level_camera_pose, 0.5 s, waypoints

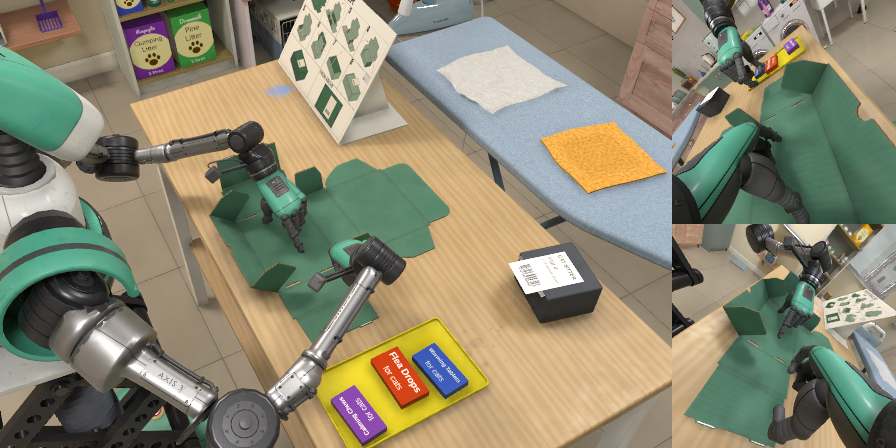R -10 968 791, -2 100 7, -39 -7 92, 31, tips 16 15 107, 16 79 107, 6 44 75, -10 40 66, -22 39 59. L -140 1014 970, 2 100 -2, -68 3 73, 74, tips 15 15 120, 15 -103 125, 6 -43 75, -10 -40 66, -22 -39 60. Base. Camera 1026, -2 71 70, 100 3 0
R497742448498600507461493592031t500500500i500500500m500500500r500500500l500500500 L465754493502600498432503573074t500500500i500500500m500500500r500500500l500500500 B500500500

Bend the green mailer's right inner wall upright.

R497757435498600506461493592031m499500499r500500499l500500499 L464757493499600500432499573059t501500500i501511502m500499499l501500500
